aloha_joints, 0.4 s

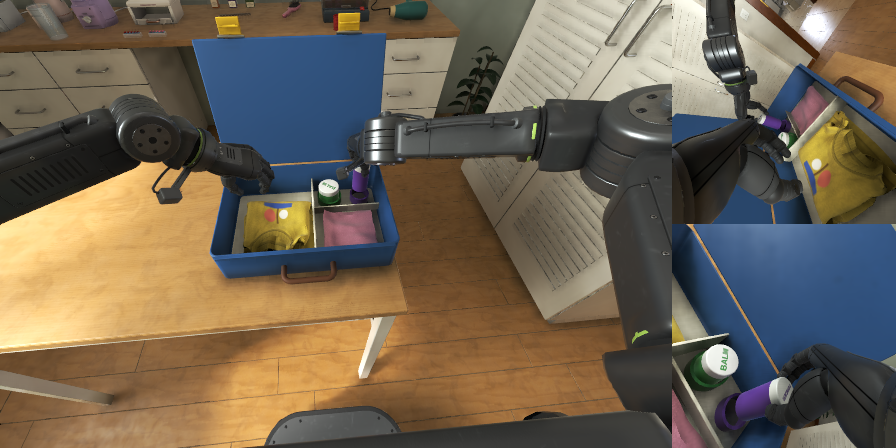R joints 98 32 -112 97 43 -56 69, 625 -100 120, 23 -15 -96, 94 28 18, 32, tips 13 18 105, 18 61 105, 4 63 105, -11 57 102, -23 59 91. L joints 87 53 -86 109 91 -51 -32, 524 127 162, 31 5 -95, -15 99 1, 30, tips 13 -18 105, 17 -60 105, 4 -61 105, -11 -61 102, -23 -63 92. Torso joints 678. Base. Camera 130 -5 541, 62 -5 -79, -8 -100 0
[1.513, 0.932, -1.504, 1.908, 1.585, -0.898, -0.566, 0.37, 0.013, -0.018, 0.105, 0.017, -0.060, 0.105, 0.004, -0.061, 0.105, -0.011, -0.061, 0.102, -0.023, -0.063, 0.092, 1.708, 0.552, -1.949, 1.699, 0.744, -0.975, 1.197, 0.39, 0.013, 0.018, 0.105, 0.018, 0.061, 0.105, 0.004, 0.063, 0.105, -0.011, 0.057, 0.102, -0.023, 0.059, 0.091, 0.678, 0.000, 0.000, 0.000]

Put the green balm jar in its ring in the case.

[1.513, 0.932, -1.504, 1.908, 1.585, -0.898, -0.566, 0.37, 0.012, -0.018, 0.104, 0.017, -0.060, 0.105, 0.004, -0.060, 0.105, -0.011, -0.061, 0.102, -0.023, -0.063, 0.092, 1.686, 0.549, -1.951, 1.691, 0.718, -0.968, 1.210, 0.20, 0.014, 0.032, 0.102, 0.018, 0.053, 0.103, 0.004, 0.057, 0.103, -0.011, 0.057, 0.102, -0.023, 0.059, 0.091, 0.678, 0.000, 0.000, 0.000]
